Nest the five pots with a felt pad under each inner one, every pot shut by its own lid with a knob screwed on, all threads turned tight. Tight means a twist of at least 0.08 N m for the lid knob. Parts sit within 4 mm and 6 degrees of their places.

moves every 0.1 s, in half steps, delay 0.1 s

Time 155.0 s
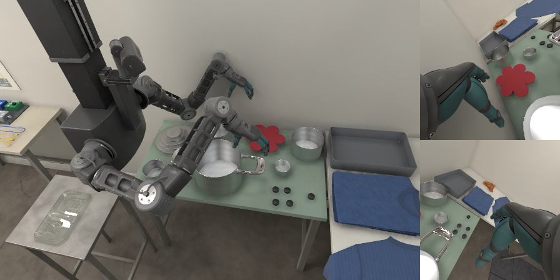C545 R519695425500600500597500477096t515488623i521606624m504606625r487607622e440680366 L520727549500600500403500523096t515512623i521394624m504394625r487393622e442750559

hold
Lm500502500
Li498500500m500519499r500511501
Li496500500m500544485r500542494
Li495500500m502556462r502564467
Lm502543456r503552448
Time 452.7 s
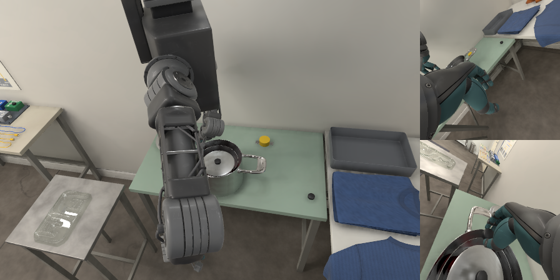C545 R461740467500600500417500556023t514527624i524565625m506566625r490543556e474669540 L476741348499600497444496417047t515484624i524422625m507422625r490459566e487611306

B506497559
B505497555
B505498551
B504498547
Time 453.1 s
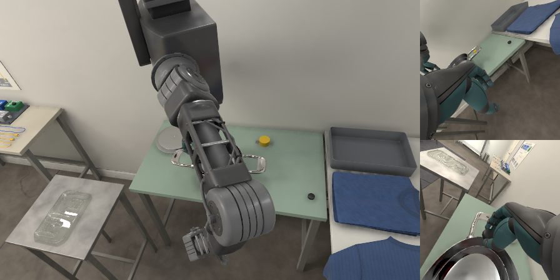C545 R455740466500600500409500542023t514527624i524565625m506566625r490543556e457669540 L489741351499600496458496410047t515484624i524422625m507422625r490459566e507611312

B503498543
Rt504523492m500489495 B502498538
B502498533
B502498529
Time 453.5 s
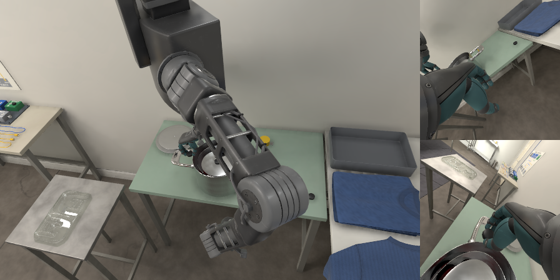C545 R452740465500600500405500532023t515527624i524565625m506566625r490543556e445669539 L498741355499600496468496405047t515484624i524422625m507422625r490459566e520611318

B502499525
B501499520
B500499515
B500500510
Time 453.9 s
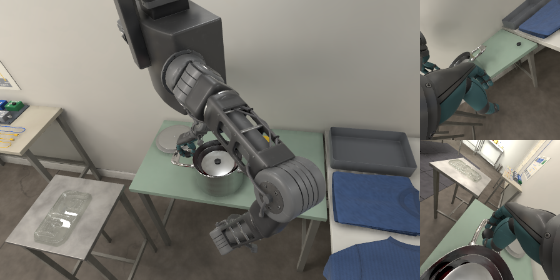C545 R451740465500600500403500526023t516527624i524565625m506566625r490543556e439669538 L503741357500600496473496404047t515484624i524422625m507422625r490459566e527611322

hold
hold
hold
hold
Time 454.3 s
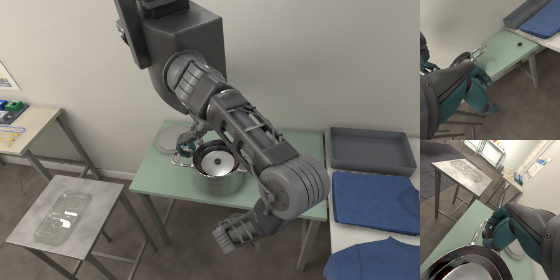C545 R451740464500600500403500525023t516527624i524565625m506566625r490543556e439669538 L504741357500600496474496403047t515484624i524422625m507422625r490459566e528611322

hold
Rt501524492i497486495m500490496
hold
hold
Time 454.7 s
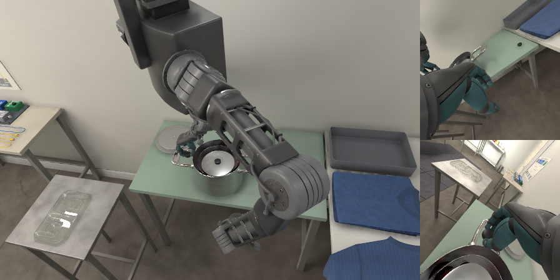C545 R451740464500600500403500525023t515527624i524565625m506566625r490543556e439669538 L504741357500600496474496403047t515484624i524422625m507422625r490459566e528611322

R489502528500472500500
R477504558500440500500
R464508593500410500500
R461508603500396500500e354420594
